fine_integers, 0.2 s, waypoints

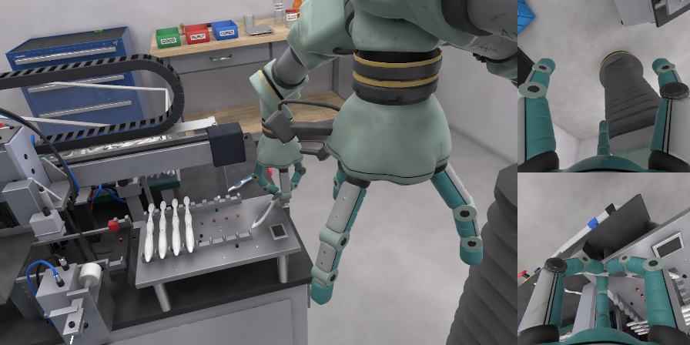R 455 -371 923, 0 0 -100, 91 41 0, 8, tips 0 -9 131, 10 6 130, -14 5 132. L 453 -11 1120, 0 0 -100, 0 -100 0, 142, tips 0 82 147, 71 -41 147, -71 -41 147. Camera 600 223 1369, -14 -84 -53, -97 22 -9
45526,-37108,92296,-17009,-26373,-52,789,0,-894,13063,1024,589,13024,-1407,543,13217,45273,-1055,112048,-31399,1,34,14210,0,8202,14656,7110,-4105,14652,-7110,-4105,14652

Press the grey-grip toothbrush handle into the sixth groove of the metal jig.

45519,-37140,92297,-17030,-26365,-50,0,0,-782,12908,684,787,12918,-492,-25,12552,45257,-1063,112060,-31395,-5,30,14210,0,8202,14656,7110,-4105,14652,-7110,-4105,14652
